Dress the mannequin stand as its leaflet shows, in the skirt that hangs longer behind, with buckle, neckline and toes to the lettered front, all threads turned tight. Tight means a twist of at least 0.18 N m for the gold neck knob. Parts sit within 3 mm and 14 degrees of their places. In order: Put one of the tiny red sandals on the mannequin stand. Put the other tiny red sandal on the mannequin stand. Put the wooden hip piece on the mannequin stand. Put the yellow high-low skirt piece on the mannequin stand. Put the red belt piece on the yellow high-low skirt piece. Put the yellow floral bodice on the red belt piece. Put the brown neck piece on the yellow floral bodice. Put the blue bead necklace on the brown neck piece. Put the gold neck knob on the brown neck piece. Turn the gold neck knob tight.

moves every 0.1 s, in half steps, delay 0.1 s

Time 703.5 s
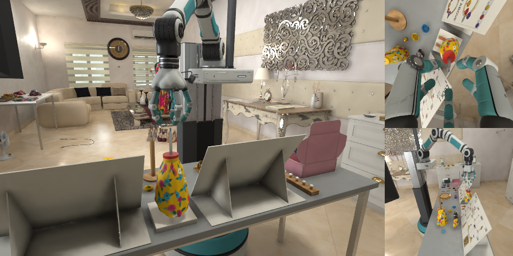C514 R482533418500600500486500401060t500462647i536488646m522531646r477530646l464488646e506420504

B491480500
B487471499
R492500503 B483463499
B481457499
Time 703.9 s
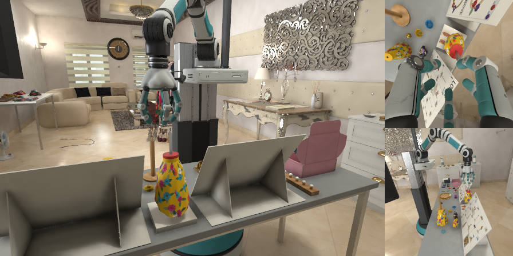C514 R471533419499600500486500401060t500462647i536488646m522531646r477530646l464488646e498420505

B480455499
B480456499
B481458500
B483463500
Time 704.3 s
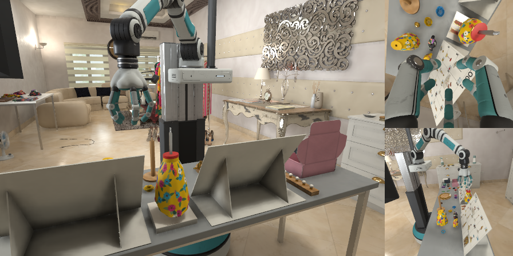C514 R449533420500600500486500401060t500462647i536488646m522531646r477530646l464488646e477420505

B486470499
B490479499
B495489500
hold
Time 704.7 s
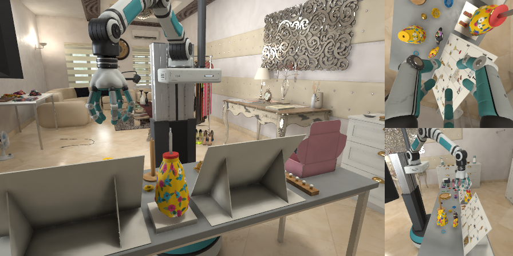C514 R436533420500600500486500401060t500462647i536488646m522531646r477530646l464488646e462420506

hold
hold
hold
hold
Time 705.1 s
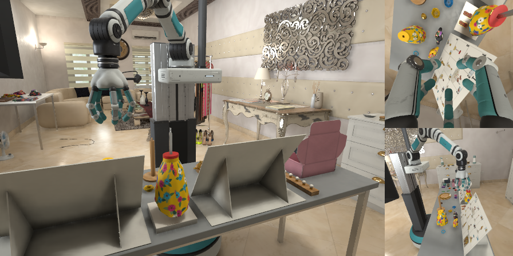C514 R436533420500600500486500401060t500462647i536488646m522531646r477530646l464488646e461420506

hold
hold
R501498503i501500500
R498506506495498502500t500496499i504499500m502503500r498503500l496499500
R496514509488494504500t500493499i507498500m504506500r496506500l493498500
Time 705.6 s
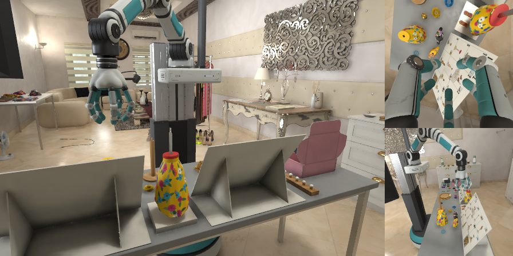C514 R436533420500600500486500401060t500462647i536488646m522531646r477530646l464488646e461420506

R492524514480490507500t500490500i510497500m506508500r494508500l490497500
R491532518473488509500t500490500i511496500m507509500r494509500l489496500
R490538520470486510500t500489500i511496500m507509500r493510500l489496500
R490540520471484514500t500490500i510497500m506509500r494509500l490497500
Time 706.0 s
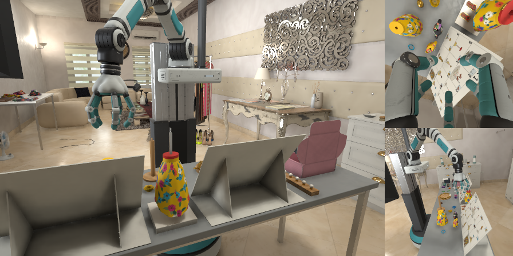C514 R434539422495599486493486401080t500452646i545485646m528538647r472538646l455486646e461416509

R488540519470484516500m504506500
R488540519470486516500
R488542519472486517500
R488548519474484518500
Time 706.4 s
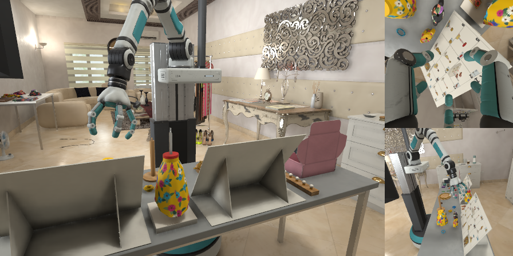C514 R431548425487592464507465407099t500442646i555483646m534546647r466547646l445483646e460413512

R484556519478482519500
R478566519482480523500
R470576516496478522500
R467580513509476516500
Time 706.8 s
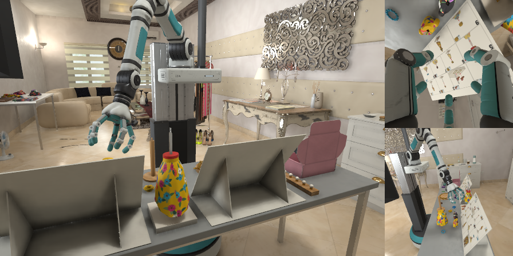C514 R428558428482584449523453415100t500442646i555482646m534547647r466547646l445483646e456419508

R467570507520478510500
R473560504528482505500
R477548499530484501500
R479542498531486497500
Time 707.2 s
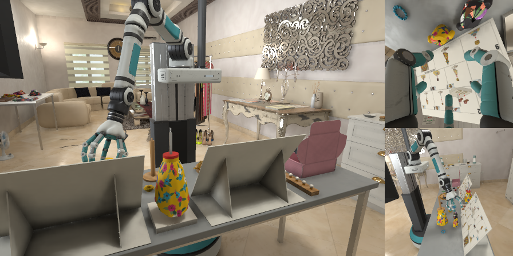C514 R421577430482588456543466416100t500442646i555482646m534547647r466547646l445483646e451432503

R477538498533486493500
R477538498533486492500
R479538498531486491500
R479538498530486490500
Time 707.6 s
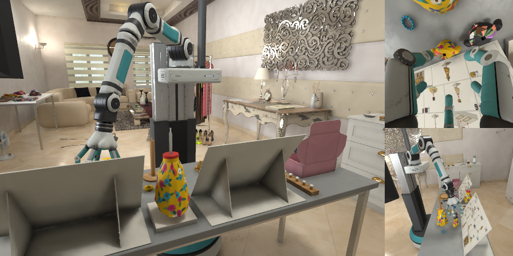C514 R416586429490597477552485416100t500442646i555482646m534547647r466547646l445483646e447444500

R482534497525486490500
R486528499521488491500
R491518501515492495500
R497508503508496497500
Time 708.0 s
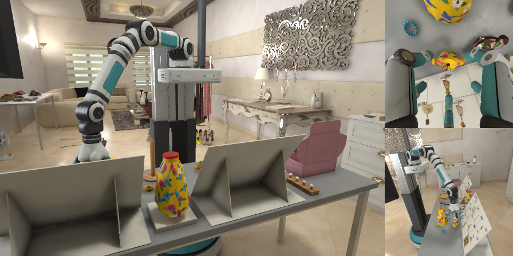C514 R412594429499600496560497420100t500442646i555482646m534547647r466547646l445483646e444461499

R499502502503498499500
hold
hold
hold
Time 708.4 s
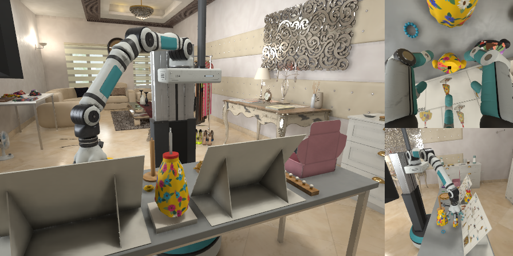C514 R411596429500600500561500421100t500442646i555482646m534547647r466547646l445483646e444466499

R502514501
R501530503
R503540503
R501540503
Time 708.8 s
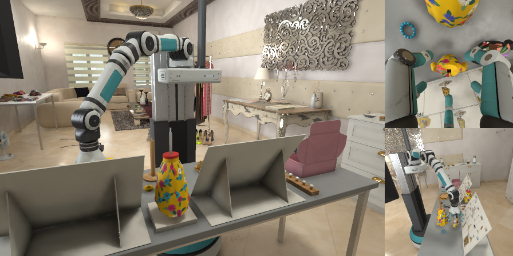C514 R412601429500600500561500421100t500442646i555482646m534547647r466547646l445483646e444469499

R501540503
R501534503
R501524503
R501516503
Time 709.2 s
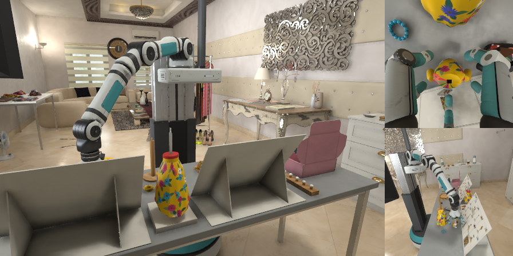C514 R412609429500600500561500421100t500442646i555482646m534547647r466547646l445483646e444479499

hold
R500500500
R500496500
R501498503
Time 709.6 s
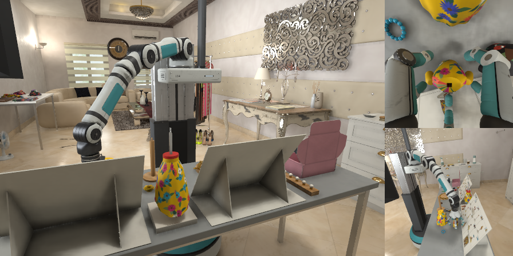C514 R412611429500600500561500421100t500442646i555482646m534547647r466547646l445483646e445482500

Rt500502500i498500500m499499500r501498500l502500500
Rt500505500i495501500m497496500r503496500l505501500
Rt500505500
Rt500505500i495502500m497496500r503496500l505501500
Rt500505500i495502500m497496500r503496500l505501500
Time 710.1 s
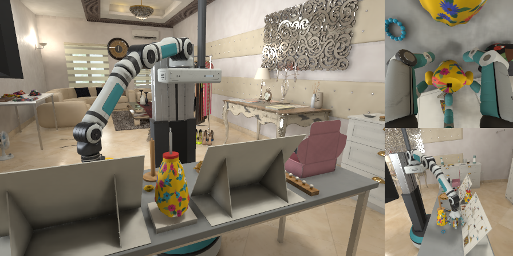C514 R412611429500600500561500421093t500446646i552483646m532544647r468544646l448483646e445482500

Rt500505500m497496500r503496500l504502500
Rt500505500i496501500m497496500r503496500l504502500
Rt500505500i496501500m497496500r503496500l504502500
Rt500505500i496501500m497496500r503496500l504501500
